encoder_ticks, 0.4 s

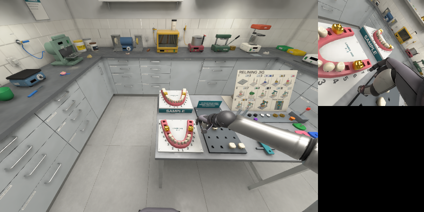R joints 131 68 39 113 -101 -40 33, 507 -229 64, -1 0 -100, 97 26 -1, 31, tips 13 9 105, 13 69 105, 5 36 62, -8 34 55. Torso joints 763. Base. Camera 134 -1 566, 74 1 -67, 2 -100 0
3537,2818,2487,3330,897,1588,2429,31,13,9,105,13,69,105,5,36,62,-8,34,55,763,0,0,2048

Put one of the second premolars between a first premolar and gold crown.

3513,2794,2465,3214,864,1597,2534,31,13,9,105,13,70,105,5,36,62,-8,34,55,763,0,0,2048
